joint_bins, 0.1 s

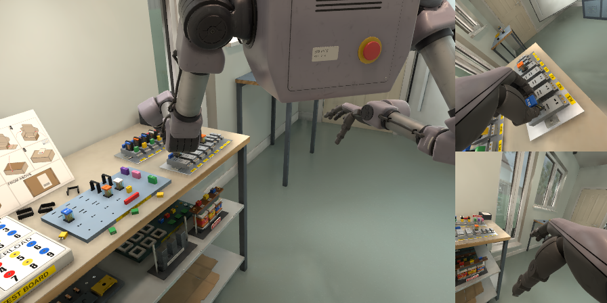R joints -46 11 139 17 -26 17, 316 -239 211, 45 38 -81, 89 -17 42, 96, tips 15 -12 123, 26 105 124, 5 106 125, -16 106 122, -40 102 103. L joints 22 10 73 36 -70 -47, 575 277 80, 0 0 -100, -75 66 0, 16, tips 15 -31 124, 22 -62 125, 5 -62 125, -12 -43 56, -28 -40 51. Torso joints 641. Base. Camera -650 342 655, 88 -19 -44, -23 -97 -3

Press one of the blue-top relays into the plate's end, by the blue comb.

128 128 128 128 128 128 255 128 128 128 128 128 128 128 128 128 128 128 128 128 128 128 128 128 128 128 128 128 3 128 128 128 128 128 128 128 128 128 128 128 128 128 128 128 128 128 128 128
